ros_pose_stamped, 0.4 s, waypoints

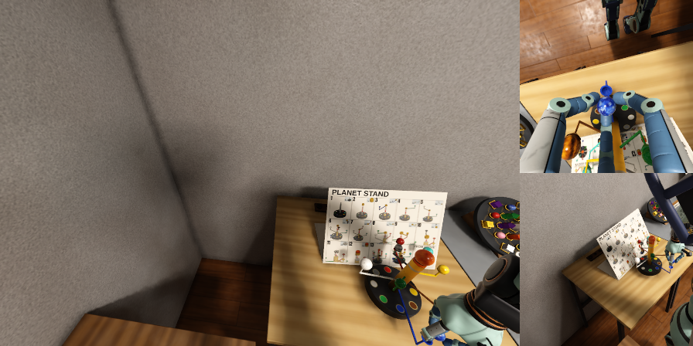R 231 -182 159, -1 0 -100, 70 72 -1, 23, tips 0 -19 147, 17 10 146, -17 10 147. Base. Camera 57 221 733, 79 10 -61, 12 -99 0
pose: {position: {x: 0.2308, y: -0.1816, z: 0.1589}, orientation: {x: -0.375, y: -0.927, z: 0.001, w: 0.004}}
gripper: {position: 0.0231}
thumb: {thumb_x: 0.0000, thumb_y: -0.0191, thumb_z: 0.1465}
index: {index_x: 0.0169, index_y: 0.0100, index_z: 0.1461}
middle: {middle_x: -0.0174, middle_y: 0.0099, middle_z: 0.1467}
base: {forward: 0.0000, left: 0.0000, turn_left: 0.000}

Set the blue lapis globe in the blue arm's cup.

pose: {position: {x: 0.2303, y: -0.1823, z: 0.1250}, orientation: {x: -0.375, y: -0.927, z: 0.001, w: 0.004}}
gripper: {position: 0.0082}
thumb: {thumb_x: 0.0000, thumb_y: -0.0148, thumb_z: 0.1450}
index: {index_x: 0.0130, index_y: 0.0076, index_z: 0.1444}
middle: {middle_x: -0.0122, middle_y: 0.0053, middle_z: 0.1438}
base: {forward: 0.0001, left: -0.0001, turn_left: 0.000}
